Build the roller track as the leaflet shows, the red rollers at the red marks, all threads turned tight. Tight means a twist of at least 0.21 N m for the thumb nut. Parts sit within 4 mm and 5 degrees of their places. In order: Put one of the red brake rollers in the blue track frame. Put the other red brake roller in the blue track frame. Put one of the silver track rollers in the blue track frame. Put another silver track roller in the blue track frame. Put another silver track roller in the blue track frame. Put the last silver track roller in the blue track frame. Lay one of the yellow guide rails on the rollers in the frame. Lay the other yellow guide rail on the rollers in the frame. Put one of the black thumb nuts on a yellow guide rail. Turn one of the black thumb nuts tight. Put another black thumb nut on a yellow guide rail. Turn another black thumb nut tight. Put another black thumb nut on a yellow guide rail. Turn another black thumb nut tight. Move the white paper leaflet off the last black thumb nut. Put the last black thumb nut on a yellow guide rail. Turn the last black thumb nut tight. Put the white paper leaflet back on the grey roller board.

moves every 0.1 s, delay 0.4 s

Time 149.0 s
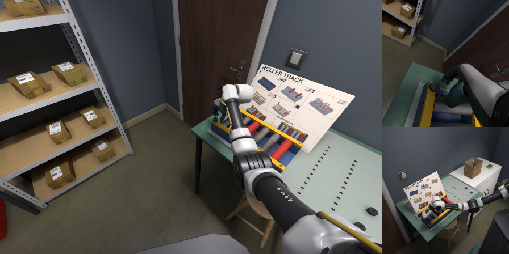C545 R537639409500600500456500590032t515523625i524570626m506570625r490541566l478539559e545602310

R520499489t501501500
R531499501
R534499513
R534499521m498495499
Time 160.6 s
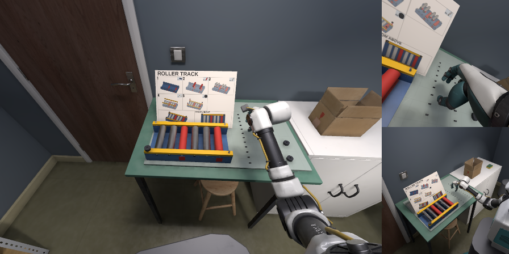C545 R574634389489599511518491598042t514518624i524575625m506576626r490541566l479540559e575619285

R524505484497482500500
R525505482498481500500
R527505481499481500500
R527505480499481499500
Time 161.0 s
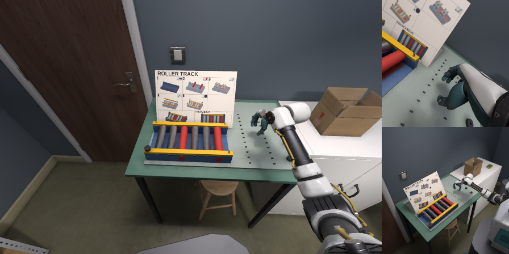C545 R582637385487599503491496600042t514518624i524575625m506576626r490541566l479540559e589612282

R527505478500481498500
R527504477501481497500
R526503477501481497500
R524503477502481497500
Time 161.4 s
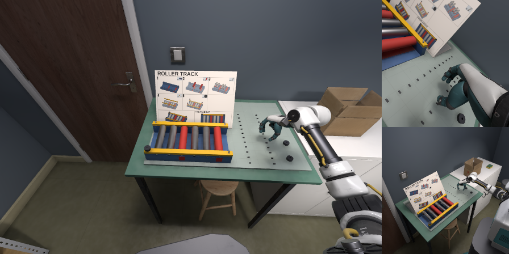C545 R593640377487599496465499594042t514518624i524575625m506576626r490541566l479540559e602602278

R522503478503482497500
R521503478503481497500
R520504478503481497500
R517506479503482497500
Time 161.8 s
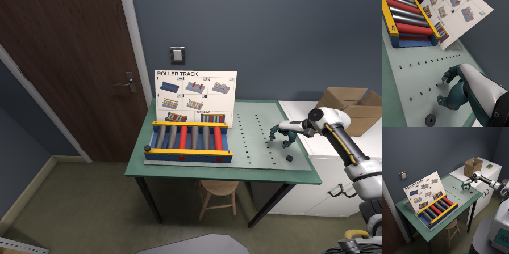C545 R604642368492600495441500581042t514518624i524575625m506576626r490541566l479540559e610593274

R512512484503487497500
R506517490502492498500
R501513495
R499504499
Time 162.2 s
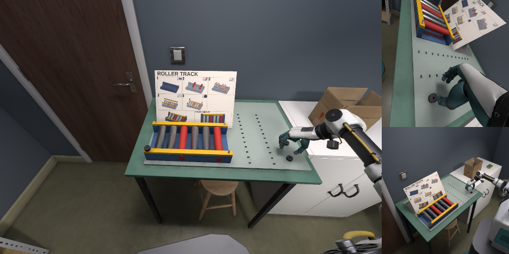C545 R613644360498600498422499562042t514518624i524575625m506576626r490541566l479540559e615587272

hold
hold
hold
R499504499
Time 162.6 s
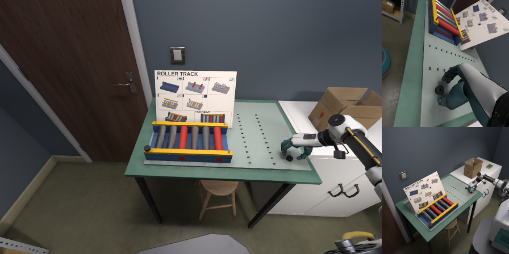C545 R616650357500600501416500554042t514518624i524575625m506576626r490541566l479540559e614588271

R499509499
R499512499499500500500
R499511499
R498507499
hold
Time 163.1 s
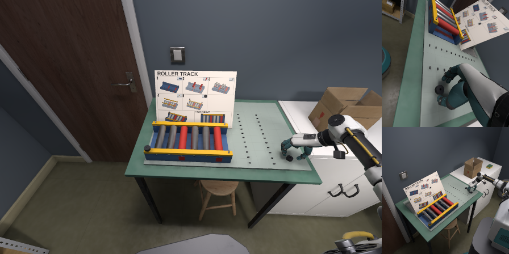C545 R616651357500600500416500554042t514518624i524575625m506576626r490541566l479540559e614589271

hold
hold
Rt501512500i500488500m500488500
hold
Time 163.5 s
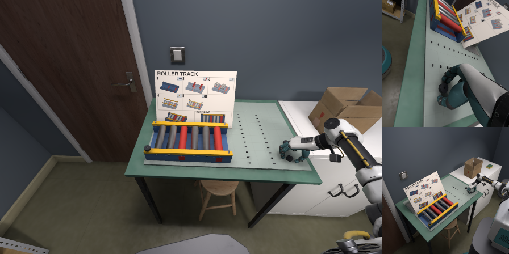C545 R616656356500600499416500554042t514518624i524575625m506576626r490541566l479540559e611592273

Rt500511500i500487500m500487500
Rt500506500
Rt500502499i499498499m500498499
Rt501508498i499497499m500497498r500500498l500500499
Rt502514496i498495498m500495497r500500497l500500497
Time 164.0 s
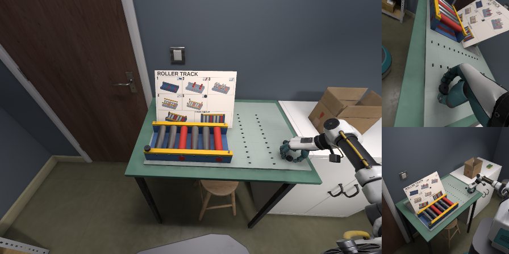C545 R616656357500600500416500554032t515523624i524569626m506570626r490541566l479540559e611592273

Rt502515496i499494498
R499492499t501515496i499492498m500492498r500500497
R499483499m500492497r500500497l501500498
R491476499500498500500l501500498
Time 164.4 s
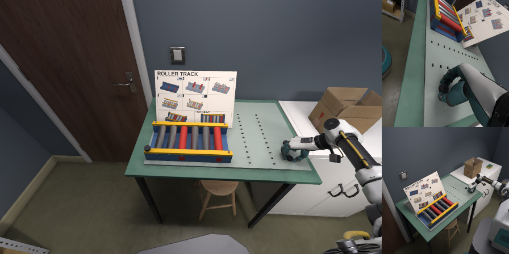C545 R616656357500600500416500554022t515527625i524563626m506564626r490541566l479540559e611592273

R477475500499495501500r500500497l500500498
R463478502499492501500m499493497l500500498
R452482503498489501500r499500497l500500498
R448485503498488500500
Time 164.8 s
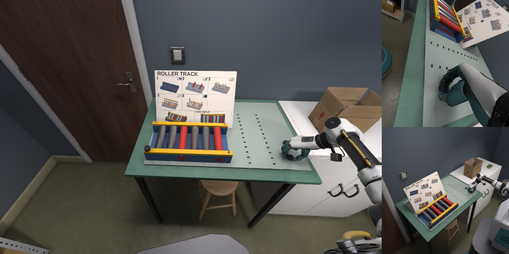C545 R616654357500600500416500554020t516529624i524563626m506564626r490541562l479540557e612590272

R447485503498488499500r500501498l500501498
R447484501499489499500
R448484500499490499500
R449484498499490499500r499501499l500501499
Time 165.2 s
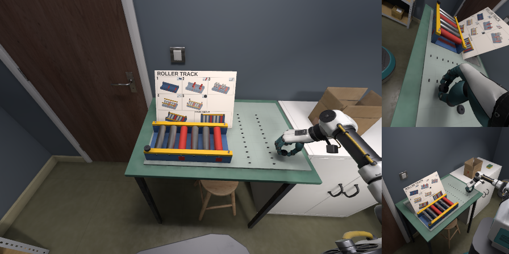C545 R603645357499600498411500545020t515528624i524563626m506563625r490540559l479540554e613590272

R449484497500491499500
R448484496500491500500
R447484495501491501500r500502499
R448485494502490502500
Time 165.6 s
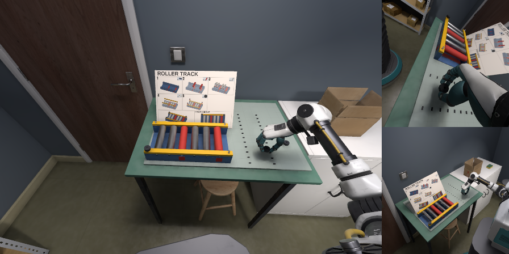C545 R582639358501600496405502530020t515528624i524563626m506563625r491541557l479541552e605598277

R449487493502490502500
R458494493502492502500
R473505495502495501500
R487510497
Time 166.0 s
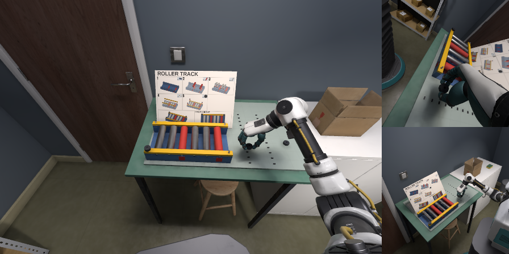C545 R562633357502600497402503517020t515528624i524563626m506563625r490542556l478542551e594607283

R495507498
hold
hold
hold
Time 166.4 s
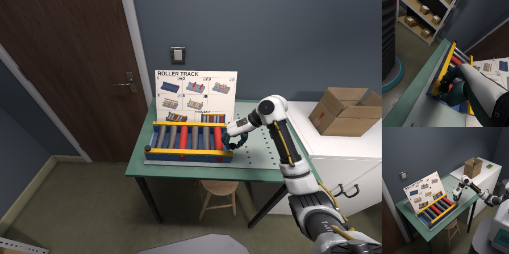C545 R545631355500600500400500506020t515528624i524563626m506563625r490543556l478542551e581615286

R499500499
R499501499
R499502499
R499502500
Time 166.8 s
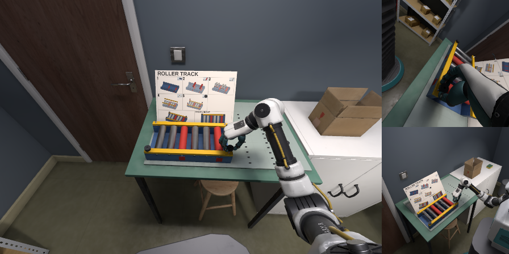C545 R544634355500600500400500506020t515528624i524563626m506563625r490543556l478542551e579616285

R499503500
R499502499
R499502499
R499501499
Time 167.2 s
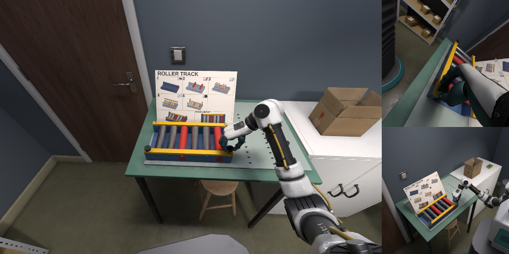C545 R544635355500600500400500506020t515528624i524563626m506563625r490543556l478542551e579616285

hold
R499499499
hold
hold
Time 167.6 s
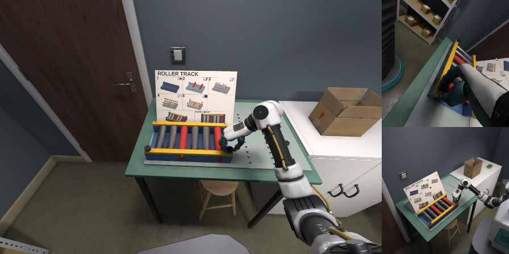C545 R544636355500600500400500506020t515528624i524563626m506563625r490543556l478542551e579617284

R499502499
R499505499
R499504499500499500500
Rt500515496i498492497m500494498
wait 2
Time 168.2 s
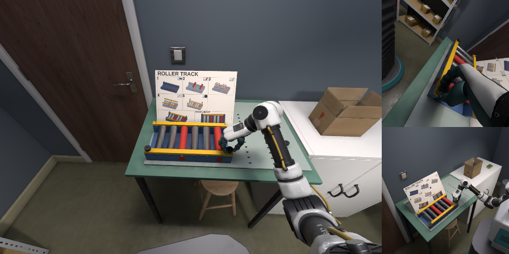C545 R544637355500600500400500506020t515528624i524563626m506563625r490543556l478542551e578617284

Rt500508498i499496499m500497499
Rt501500500i501500500m500499500
Rt500498500i500502500m500502500
Rt500496500i500504500m500504500
Rt500494500i500508500m500507500r500499502l500499501
Ri500507500m500506500r500496504l501497503
Rt500498500i500504500r500499505l501498505
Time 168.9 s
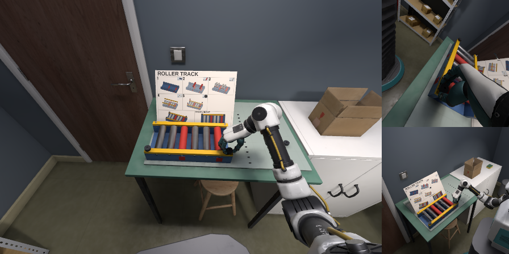C545 R544638355500600500400500505022t515527624i524563626m506564626r490543556l478542551e578618284

Rt500501500r500499503
R502498491r500500506
R505499478l500500502
R509499482r500499505
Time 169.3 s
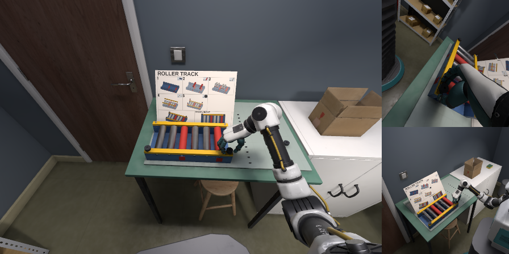C545 R544638355500600500400500505034t515522624i524571626m506570626r490541558l478539553e578618284

R511498505r500500502l500500502
R507498527
R499499538m500494499l500500502
R491500533m499489498
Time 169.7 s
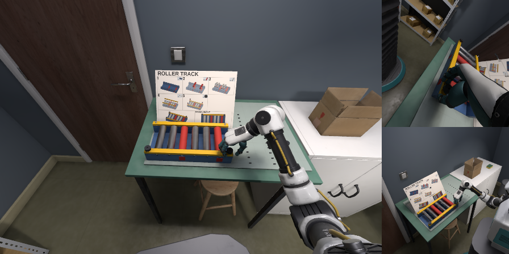C545 R545639350500600500400500505033t516523624i524571626m506571626r490540564l479539557e582617280

R485499520i498493499
R481499498m500500499l501500501
R482498477m500501500
R489497465
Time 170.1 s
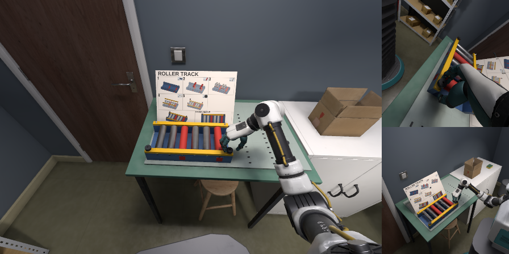C545 R547638360500600500400500505036t516523624i525576626m506572626r490540566l478539559e580616287

R499497462m500501500
R507498468
R514498482t506508499
R517499502t501502500
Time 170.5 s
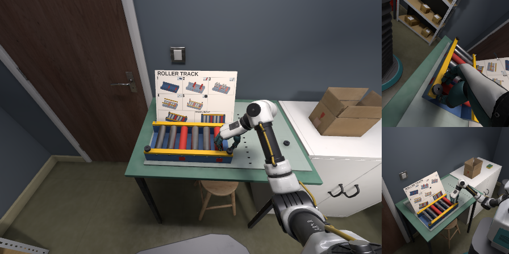C545 R541639357500600500400500505035t511520625i524570625m506570625r490540566l479539560e572618287

R516500521
R509500533t499499500
R500499538
R492499532i499498500m499491499
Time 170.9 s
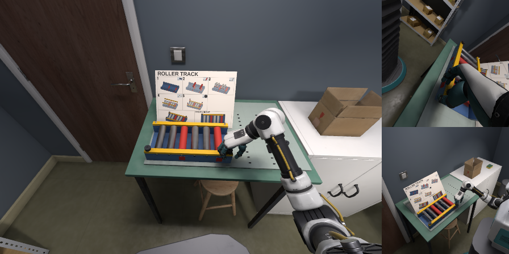C545 R544638348500600500400500505032t516523624i524570625m506571625r490540566l479539560e583618278

R485499518i498493499
R481499497m500499500
R482498477i500499500
R489497465i500501500m500501500
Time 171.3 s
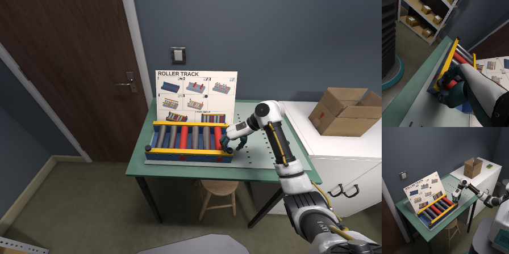C545 R547638360500600500400500505036t515523624i525575626m506572625r490540566l479539560e580616287

R499498462
R507499468t507506500
R514498482t506508500
R517498503t501502500
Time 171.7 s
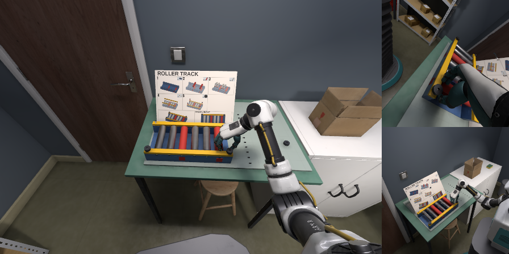C545 R541638357500600500400500505035t511520624i524570625m506570625r490540566l479539560e572618287

R516499521
R509499533
R500499538
R492500532m499491498
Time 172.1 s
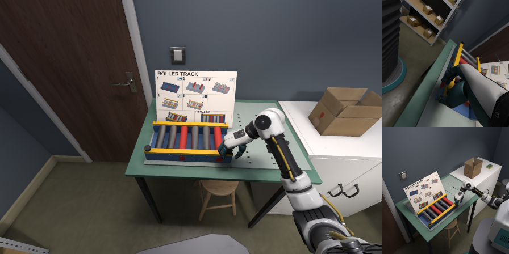C545 R544638348500600500400500505033t516523624i524571625m506571625r490540566l479539560e583618278

R485500518i499493499
R481499497i500497500m500499500
R482497478i500499500
R489497465
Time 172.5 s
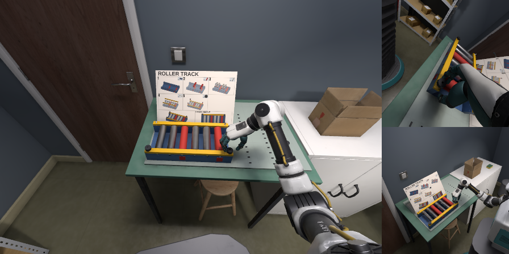C545 R547638358499600500400499505037t515523624i525577626m507573626r490540566l479539560e580616287

R499498462m500501500
R507499468
R514498482t506508499
R517499502t501502500
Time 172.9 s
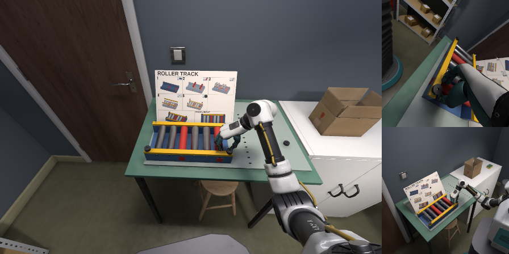C545 R541639359500600500400500505032t515523624i524570625m506570625r490540566l479539560e572618287

R516499521
R509499533
R500499538m499496499
R492500532m498490498
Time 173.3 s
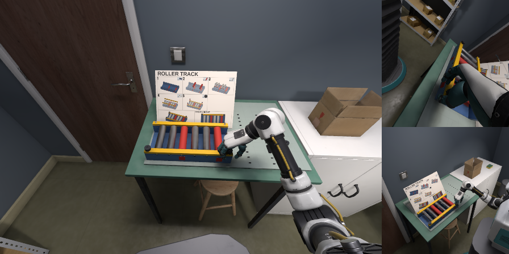C545 R544638348500600500400500505032t516523624i524570625m506571625r490540566l479539560e583618278

R485500518i498493499m499496499
R481498497m500499500
R482497478m500501501
R489497465i500500501
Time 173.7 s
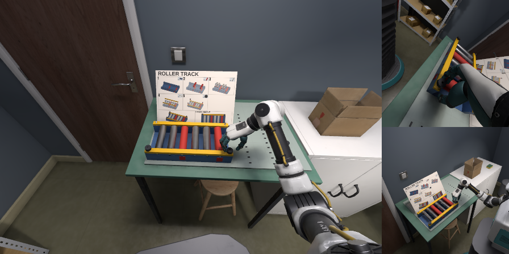C545 R547638360500600500400500505035t515523624i525575626m507572625r490540566l479539560e580616287

R499498462i500501500m500501500
R507499468t508505500
R514499482t506508499
R517499502t501502500
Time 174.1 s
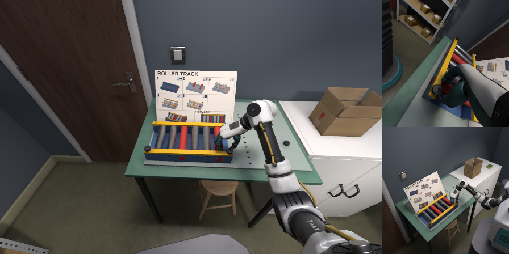C545 R541638357500600500400500505035t511521625i523570625m506570625r490540566l479539560e572618287

R515499521
R509499533t499499500
R500499538
R492499531i500497500m499491499
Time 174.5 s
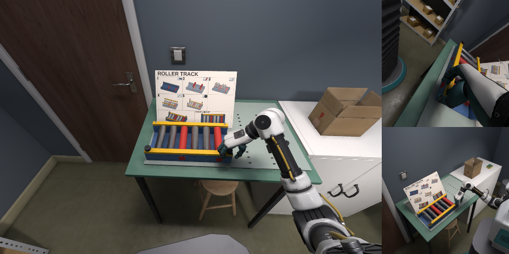C545 R544638348500600500400500505033t516523624i523571625m506571625r490540566l479539560e583618278

R485499518i499493500m500497500
R481499497
R482498477m500501500
R489497465
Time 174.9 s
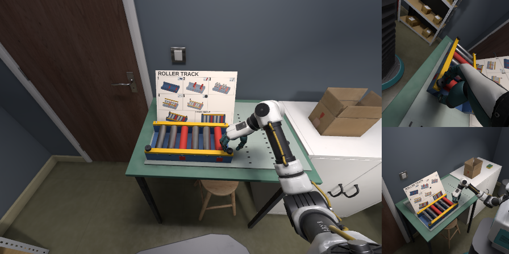C545 R547638360500600500400500505036t515523624i524575625m506572625r490540566l479539560e580616287

R500498462i500501500
R503499468t507506500
R501498482t506508500
Rt501502500
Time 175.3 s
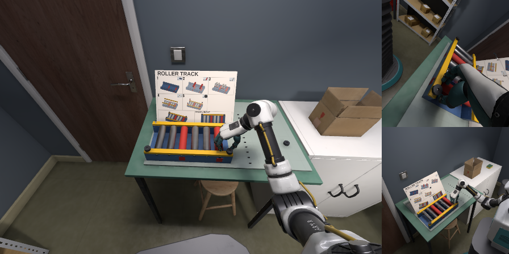C545 R541638357500600500400500505035t511520624i524570626m506570625r490540566l479539560e572618287

hold
hold
hold
hold
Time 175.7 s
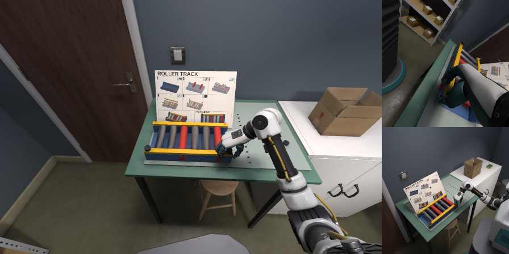C545 R541638348500600500400500505033t515523624i524571626m506571625r490540566l479539560e580619279

R500499499
hold
hold
hold
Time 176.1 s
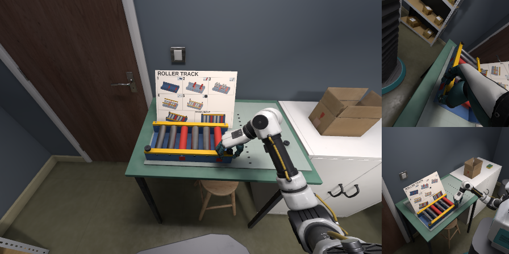C545 R541638348500600500400500505033t515523624i524571626m506571625r490540566l479539560e581619278

R508498499
R516498501
R518499513
R513499526
R503499535
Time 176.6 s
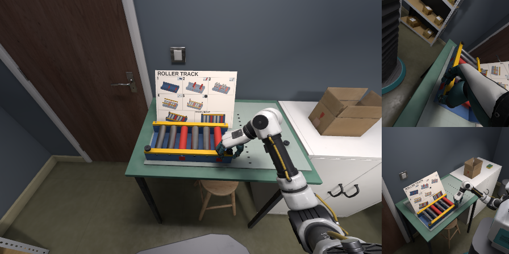C545 R541639348500600500400500505033t515523624i524571626m506571625r490540566l479539560e581619278

R496499537m499491498
R488500526i498493499m499492498
R482499508i498493499m500498500
R481498486i500498500
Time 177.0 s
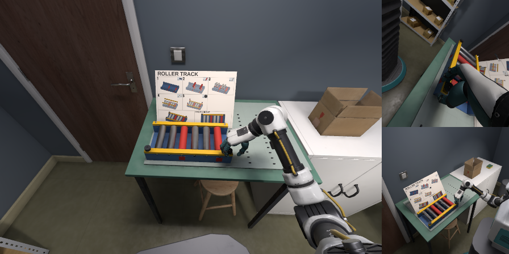C545 R547638353499600500400499505037t515523624i524571626m508579627r490540566l479539560e583616282

R484497470m500501501
R494498462i500501500m500501500
R503499463i500501500
R511498475t508508500
